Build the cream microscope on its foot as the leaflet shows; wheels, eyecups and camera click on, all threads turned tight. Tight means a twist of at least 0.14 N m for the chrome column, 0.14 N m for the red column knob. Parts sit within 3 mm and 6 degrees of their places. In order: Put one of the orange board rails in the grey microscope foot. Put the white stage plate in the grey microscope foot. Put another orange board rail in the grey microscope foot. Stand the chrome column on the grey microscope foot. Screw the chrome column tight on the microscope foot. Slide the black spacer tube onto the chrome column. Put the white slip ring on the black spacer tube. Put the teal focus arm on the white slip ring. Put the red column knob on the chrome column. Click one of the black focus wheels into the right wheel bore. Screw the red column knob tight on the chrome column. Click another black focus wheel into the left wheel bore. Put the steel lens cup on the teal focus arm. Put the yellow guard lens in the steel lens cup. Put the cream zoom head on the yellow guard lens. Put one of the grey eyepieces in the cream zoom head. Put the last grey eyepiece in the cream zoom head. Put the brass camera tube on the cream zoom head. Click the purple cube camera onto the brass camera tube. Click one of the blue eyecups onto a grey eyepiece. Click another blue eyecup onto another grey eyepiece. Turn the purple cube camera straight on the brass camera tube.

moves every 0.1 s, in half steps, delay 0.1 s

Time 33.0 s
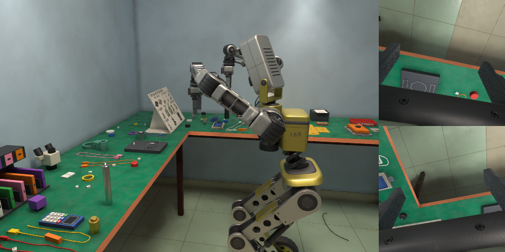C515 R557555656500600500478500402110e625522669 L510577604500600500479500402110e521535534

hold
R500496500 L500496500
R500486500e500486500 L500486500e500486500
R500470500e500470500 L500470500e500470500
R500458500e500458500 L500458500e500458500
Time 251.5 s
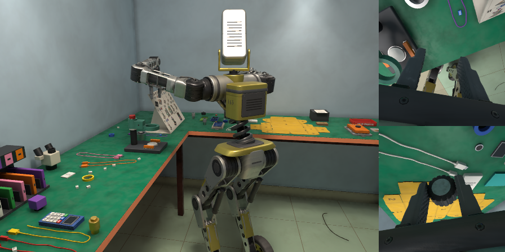C515 R580607755550586503494500600035e601539703 L452571685500600500580500560045e437527616

B528498421
B529498419
B529498417
B530498415
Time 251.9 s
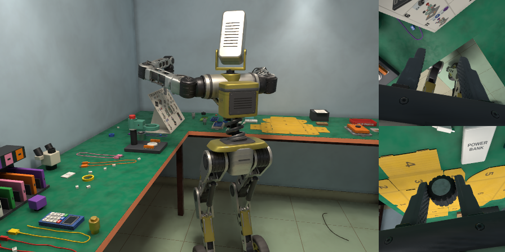C515 R615607757549586491518500598035e622539701 L474571720500600500592500539045e442527656

B530497415
B530497415
B530498415
B530498416
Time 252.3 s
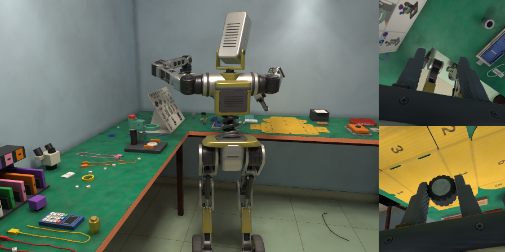C515 R651607750545587479543500590035e643539694 L505571750500600500599500514045e458527696

B529498418
B528498420
B527498423
B526498426
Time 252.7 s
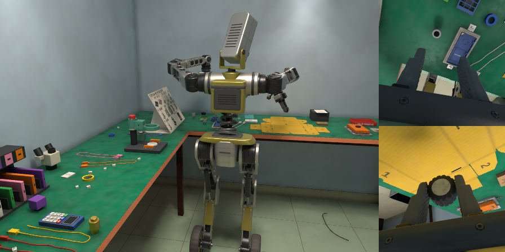C515 R681607735539587468563500578035e661539683 L540571770500600500599500490045e482527729

B525498430
B523498434
B521499439
B520499444
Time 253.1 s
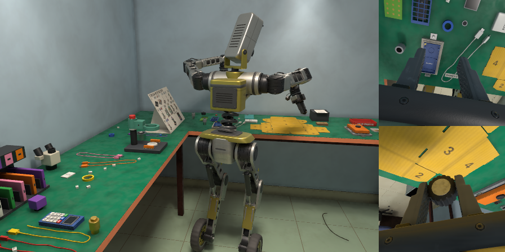C515 R704607717532587461577500563035e673539670 L573571780500600500595500470045e507527751

B518499449
B516499455
L498500499 B514500461
R499498502 B511500468
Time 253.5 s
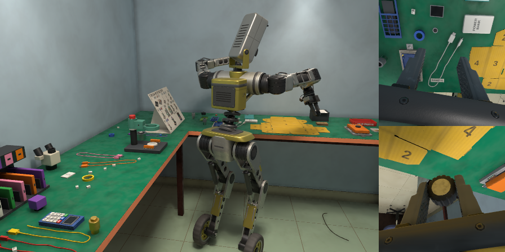C515 R717607702526587457585500552035e680539660 L596571783500600500590500457045e527527764

L497500501 B509500475
B507500481
B504500488
R498500503 L497500501
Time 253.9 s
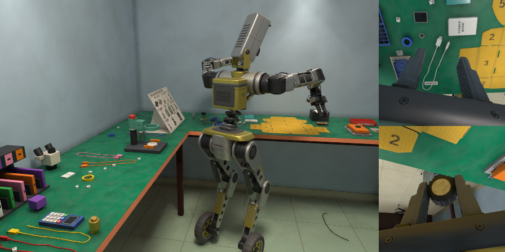C515 R722607695523586456588500547035e683540656 L606571783500600500588500452045e536527768

hold
hold
hold
hold
hold
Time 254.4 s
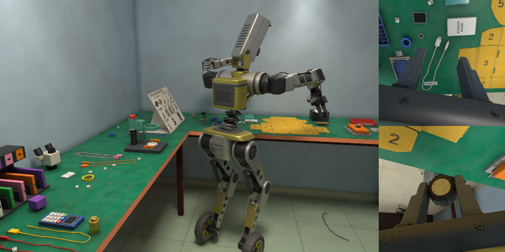C515 R722607696523586456588500547035e682540656 L605571783500600500588500452045e536527768

L494506506502488501540
L487512511502472504540
L478518518504456505540
L473522523506442506525
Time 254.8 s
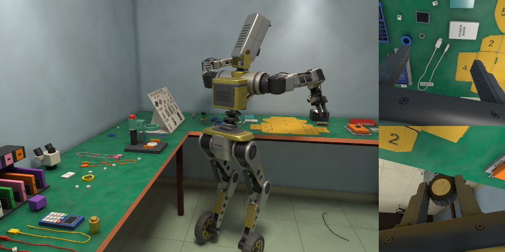C515 R722607696523586456588500547035e682540656 L603573785498600502595503469097e534528768

L468526528508434507500
L467528529510432506500e484502500
L468528528511432504500e484502500
L468526528511432504500e488502500
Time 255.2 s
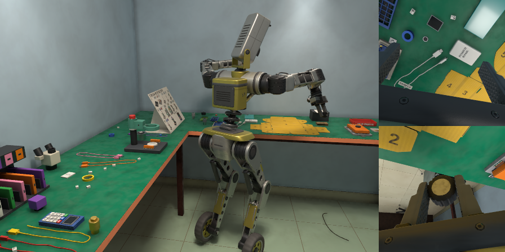C515 R722607696523586456588500547035e683540656 L596579791492599506598507519110e531529768

L467528529511430504500
L467528529514430504500
L467528529517432503500
L468528528517432503500
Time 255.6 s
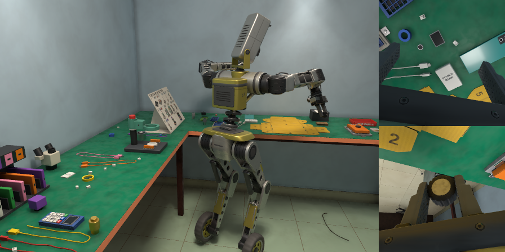C515 R722607696523586456588500547035e683540656 L589585797485598510576505565110e528531769

L468528528516432500500
L466528527519434499500e488504500
L465526528521434500500
L468524528522434499500
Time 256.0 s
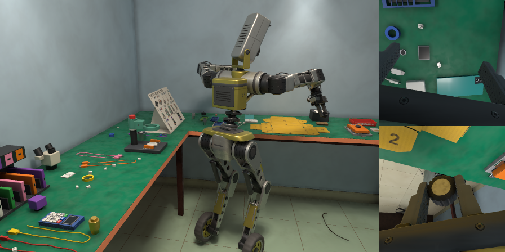C515 R722607696523586456588500547035e683540656 L581591803479597514535494594110e526533769

L468528528522432499500
L468528528523434497500
L468528528523434497500
L467526529525434496500e496506500
